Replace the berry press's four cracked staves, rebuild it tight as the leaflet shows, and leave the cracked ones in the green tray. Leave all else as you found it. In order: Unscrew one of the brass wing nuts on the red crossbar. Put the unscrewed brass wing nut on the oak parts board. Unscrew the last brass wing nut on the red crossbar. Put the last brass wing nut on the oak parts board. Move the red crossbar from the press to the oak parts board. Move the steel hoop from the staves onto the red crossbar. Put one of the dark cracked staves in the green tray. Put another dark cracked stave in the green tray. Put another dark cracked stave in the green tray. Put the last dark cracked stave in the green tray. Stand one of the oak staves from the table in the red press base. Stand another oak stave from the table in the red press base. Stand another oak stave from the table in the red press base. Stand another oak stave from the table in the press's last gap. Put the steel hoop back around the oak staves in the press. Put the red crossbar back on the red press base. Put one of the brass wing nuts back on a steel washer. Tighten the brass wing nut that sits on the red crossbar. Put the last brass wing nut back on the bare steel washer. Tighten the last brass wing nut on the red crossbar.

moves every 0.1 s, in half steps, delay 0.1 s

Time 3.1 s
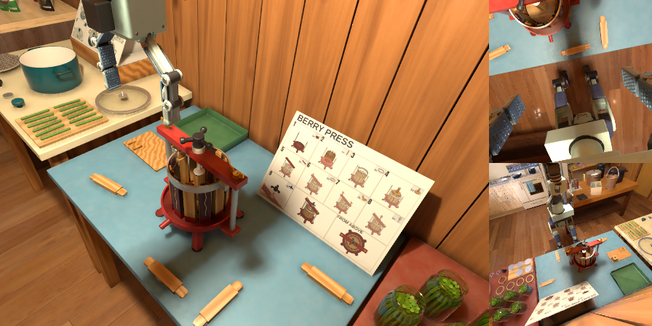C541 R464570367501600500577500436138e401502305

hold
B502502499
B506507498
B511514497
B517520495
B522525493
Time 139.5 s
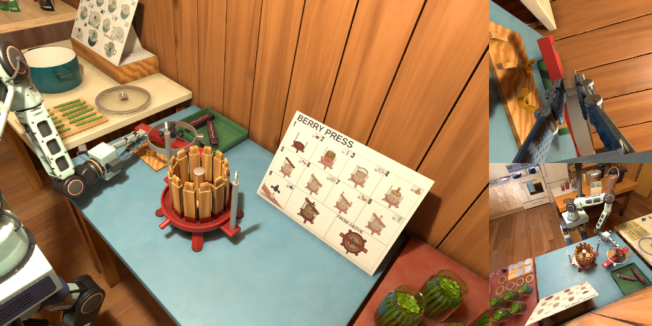C541 R424672476551499586500400499018e367588426

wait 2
R500474500
R500448500
R500426500500502498500
R504424500
R514416499502506496500
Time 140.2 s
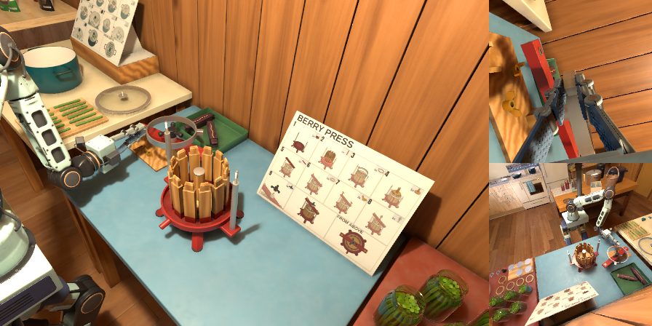C541 R424663475552502586502400501017e368577423

R526410497502514496500
R539404490502524496500e503416446
R546404484502528496500e502420442
R546404479500530496500e508426437
R549406471500530496500
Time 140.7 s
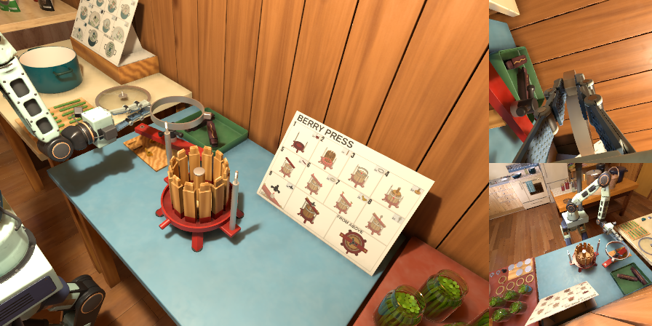C541 R432639473565502576502400500017e370552408

R548408461501530494500
R547414452501532494500
R544422444500534496500
R540428438500534496500
R537438431500534496500
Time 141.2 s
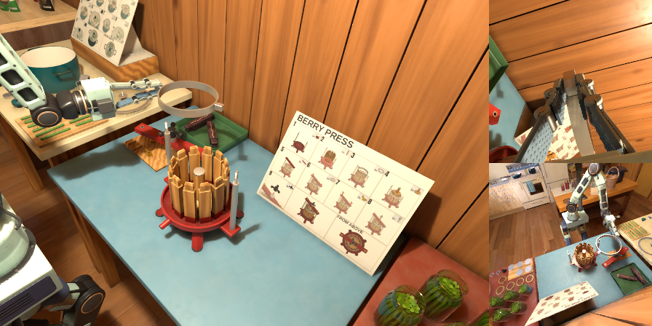C541 R445615461586502551502400501017e375534389

R533452427500534496500
R532470421501532494500
R532490417499526494500
R532528423498514496500
R528562440
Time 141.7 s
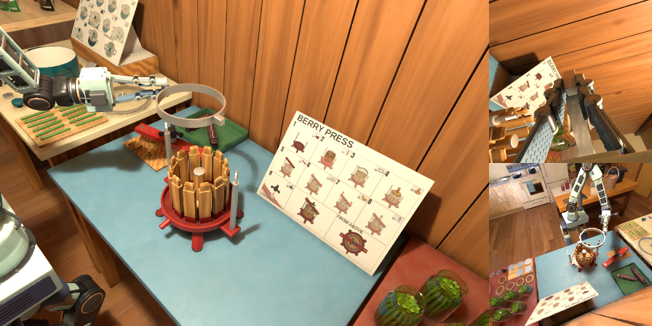C541 R454604440598501522501400500017e378528380

R522586462e480552582
R514598479
R507598491
R505586494
R502560498
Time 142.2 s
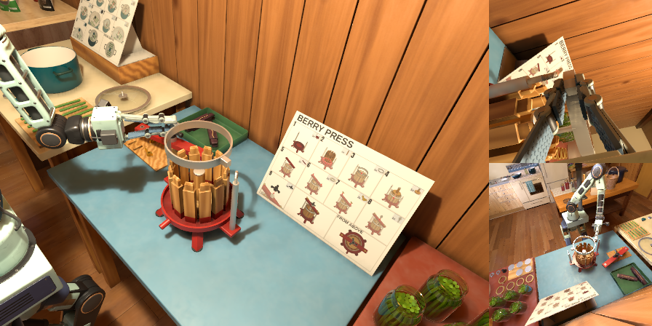C541 R460627431598500521500400499017e374543401

R500532498
R498512498
hold
hold
R500498500496500496500
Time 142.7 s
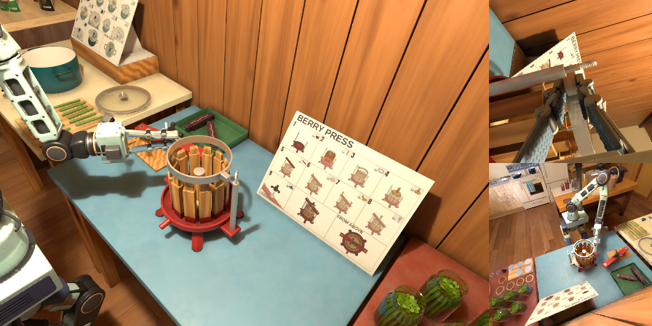C541 R460637430598501521501400499017e373551408

hold
hold
R498500504498502496500
R497504506499504492500
R498516504
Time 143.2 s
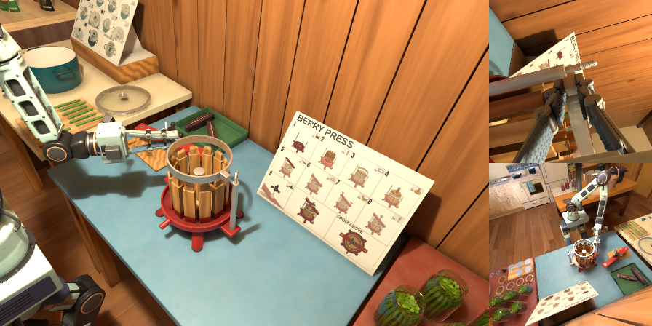C541 R460637430598500520500400500017e373552409

R498524500
R500528498
R500528500
R500526500
R500522500
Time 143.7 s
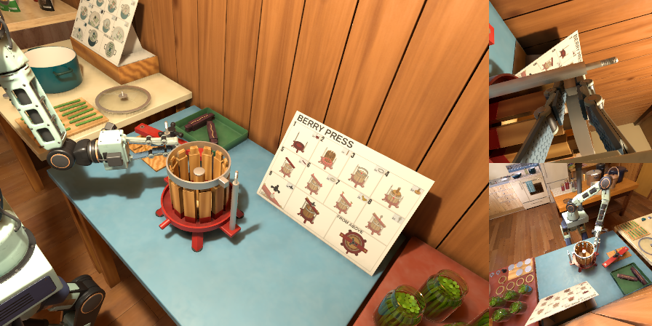C541 R460644431598498519498400500017e372560415

R500512498
hold
hold
R500504500502500502514
hold
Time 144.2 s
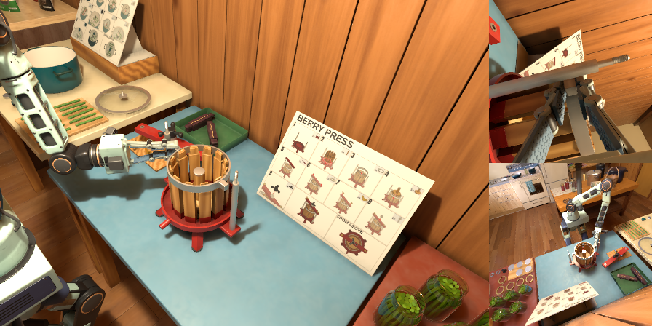C541 R460646431598497519497400500017e372563417

hold
hold
hold
hold
R472502495
R447502491
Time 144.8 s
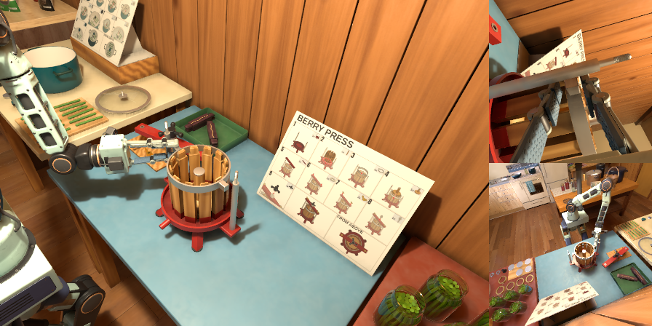C541 R460647431598497519498400499032e372563417

R436502498498502504500
R441506508497504512506
R451510527503508526500
R461510544514512540506
R475508552532514545500
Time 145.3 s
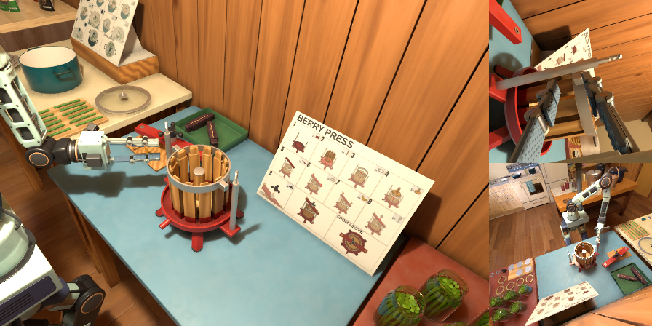C541 R444648433598508516508400499038e367556411

R485504551546516547503
R493500548554520546500
R500498544556524544503
R504498545554526544500
R508498545552528545500
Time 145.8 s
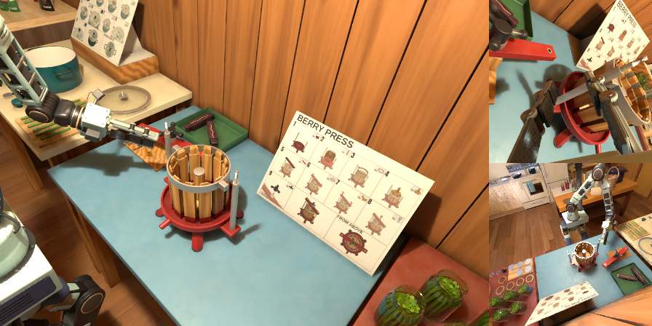C541 R441649446589544511544422455046e378540399

R512498543550530545500
R514496542546532545505
R516498540542534546500
R520498538539536548500
R522500536535536550500
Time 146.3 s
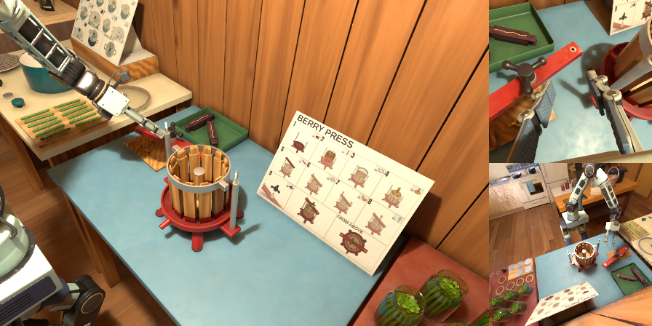C541 R444648458567573514546473415051e390533389

R522502536531536549505
R523504532527538551500
R521506530521538552500
R521508526517538552500
R522510524513538554500
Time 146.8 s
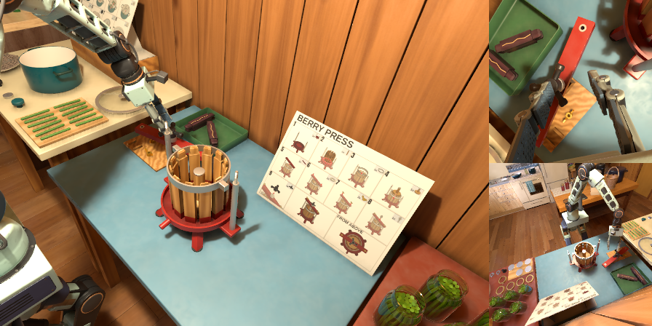C541 R450649467533593518514514402056e407533386

R518512522507538553500
R516516520501538554500
R514520520495536554500
R514524518491536549500
R509528513492528539500
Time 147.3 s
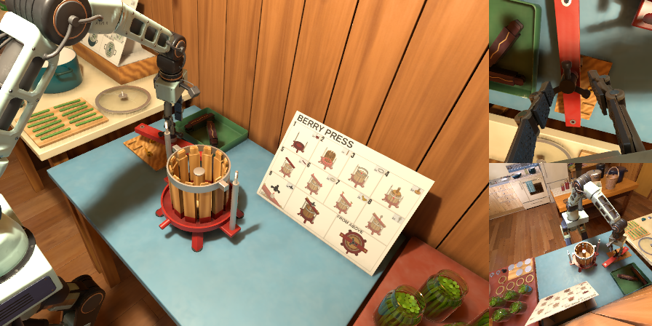C541 R456652474491598517469514406056e429545390

R503528508493518527500
R502518504495510514500
hold
hold
hold
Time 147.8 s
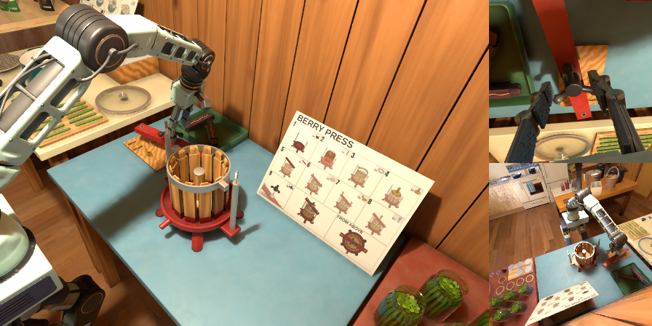C541 R457657476473595514452500412056e438557395

R494522503
R487544507
R485556509500502500500
R485554509
R485548507
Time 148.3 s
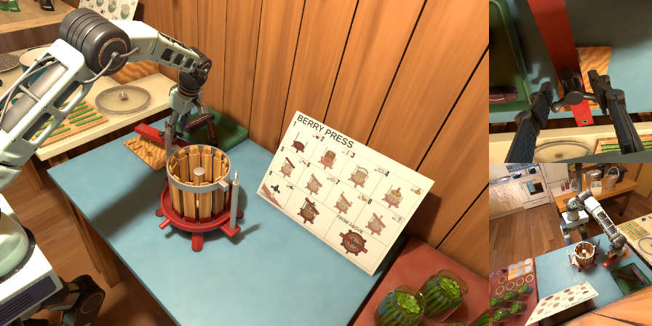C541 R455665477473595515452500412056e438559397

R487540507
R494524503
hold
hold
R500500500500500500464
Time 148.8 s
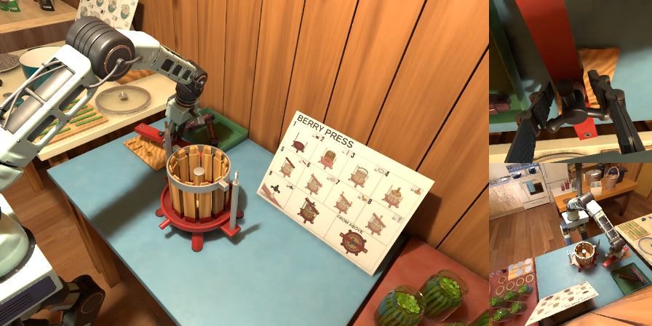C541 R452674479473595515452500412056e439563400

hold
hold
hold
hold
hold
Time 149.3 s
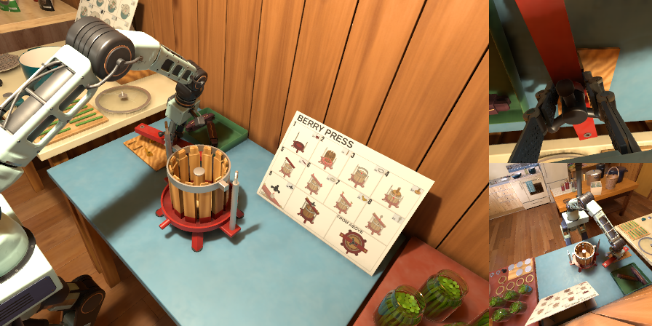C541 R452674479473595515452500412040e439563400

hold
hold
R500480500
R500460500
R500438502e496476481
R502430502e498474480
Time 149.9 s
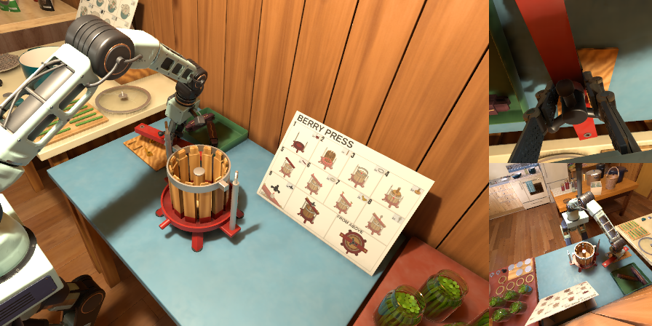C541 R452672478473595514452499412040e438562399

R504426498e494472483
R502430500
R500434498
R503438494
R512434483
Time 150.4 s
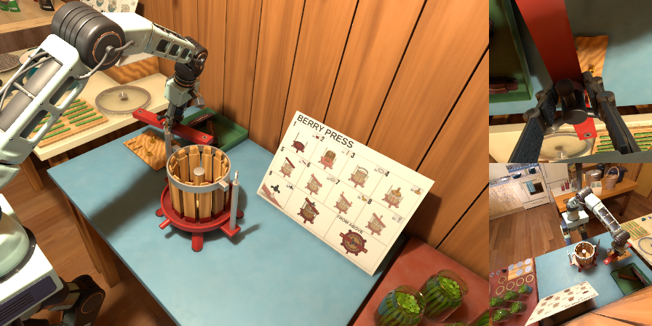C541 R453656479473595514452500412040e436555395

R519430472
R524430462
R526434456502502500500
R527438452500504500500
R529440449500506502500
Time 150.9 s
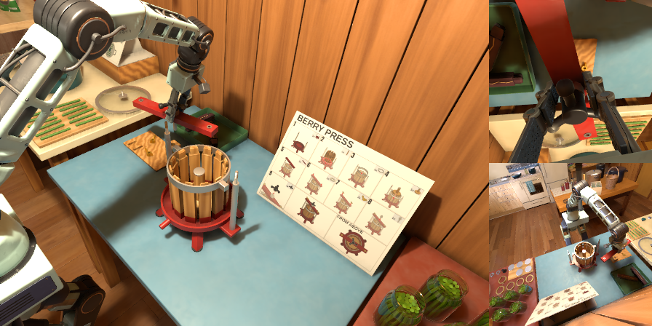C541 R458641471473595515451500413040e434547387

R529442449500506502500
R528444444500506500500
R528446442500506500500
R526448438500506500500
R526452438500506500500
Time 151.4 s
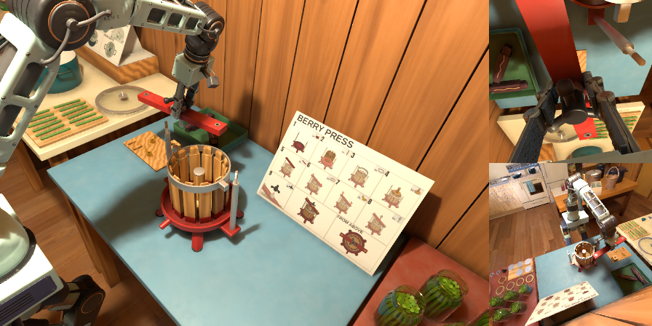C541 R465628457474595516447500415040e432539377

R522454438500504500500
R522456436500506500500
R523458434500506500500
R519460432500506502500
R515464431500506502500
